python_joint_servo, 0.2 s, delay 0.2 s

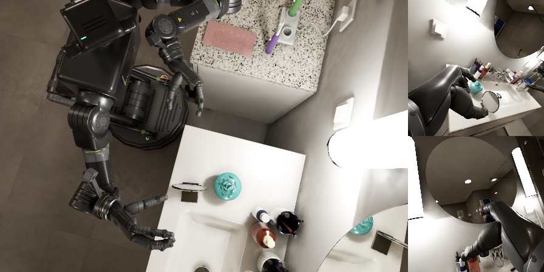R joints 28 51 54 138 58 -71 61, 387 -424 322, 92 35 -20, 38 -61 69, 96, tips 15 -12 123, 21 106 124, 4 106 125, -13 107 122, -28 104 102. L joints 100 13 -57 134 43 -84 137, 352 -138 245, 5 -92 -39, -100 -2 -8, 47, tips 15 -4 125, 15 -90 126, 6 -44 74, -10 -40 66, -22 -39 60. Torso joints 172. Camera 449 -296 1031, -3 12 -99, 97 25 0
right.servo_j([0.493, 0.890, 0.949, 2.401, 1.006, -1.238, 1.056])
right.gripper.move(0.096)
right.move_thumb(0.015, -0.012, 0.123)
right.move_index(0.021, 0.106, 0.124)
right.move_middle(0.004, 0.106, 0.125)
right.move_ring(-0.013, 0.107, 0.122)
right.move_little(-0.028, 0.104, 0.102)
left.servo_j([1.754, 0.231, -0.999, 2.336, 0.757, -1.473, 2.384])
left.gripper.move(0.047)
left.move_thumb(0.015, -0.004, 0.125)
left.move_index(0.015, -0.090, 0.126)
left.move_middle(0.006, -0.044, 0.074)
left.move_ring(-0.010, -0.040, 0.066)
left.move_little(-0.022, -0.039, 0.060)
torso.move(0.172)

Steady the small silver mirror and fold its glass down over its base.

right.servo_j([0.388, 0.827, 1.041, 2.396, 1.221, -1.200, 0.663])
left.servo_j([1.746, 0.026, -1.213, 2.148, 0.642, -1.499, 2.397])
left.gripper.move(0.048)
left.move_thumb(0.015, -0.004, 0.124)
left.move_index(0.015, -0.089, 0.125)
left.move_middle(0.006, -0.044, 0.075)
left.move_ring(-0.010, -0.041, 0.066)
left.move_little(-0.021, -0.039, 0.059)
